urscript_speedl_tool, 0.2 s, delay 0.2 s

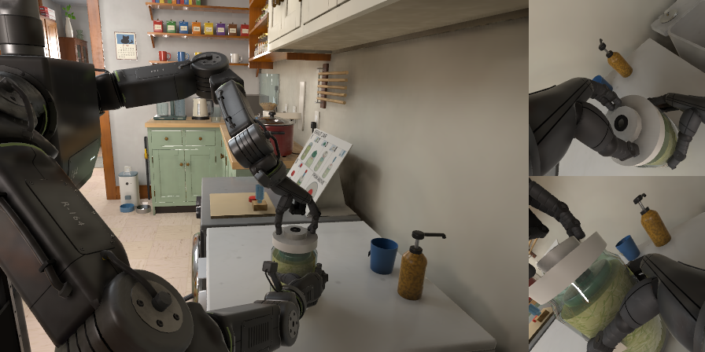R 78 397 676, -22 17 96, 97 0 22, 81, tips 13 -16 100, 17 93 103, 3 90 105, -11 89 102, -24 85 87. L 73 302 684, -1 100 -1, -97 -1 -22, 59, tips 13 -3 105, 20 -75 106, 6 -75 106, -9 -34 55, -18 -32 50. Base. Camera 1324, 1 26 96, 100 -2 0

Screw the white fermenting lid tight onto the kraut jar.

speedl(in_tool([0.000, 0.000, 0.000, 0.00, 0.00, 0.00]), a=5) # right
rq_move(2) # right
set_thumb([0.000, 0.000, 0.000]) # right
set_index([0.000, 0.000, 0.000]) # right
set_middle([0.000, 0.000, 0.000]) # right
set_ring([0.000, 0.000, 0.000]) # right
set_little([0.000, 0.000, 0.000]) # right
speedl(in_tool([0.001, 0.000, 0.000, 0.01, 0.00, -0.02]), a=5) # left
rq_move(76) # left
set_thumb([-0.003, -0.016, 0.000]) # left
set_index([0.000, 0.012, 0.000]) # left
set_middle([0.000, 0.015, 0.002]) # left
set_ring([0.000, 0.000, 0.000]) # left
set_little([0.000, 0.000, 0.000]) # left
set_base([0.000, 0.000, 0.00])
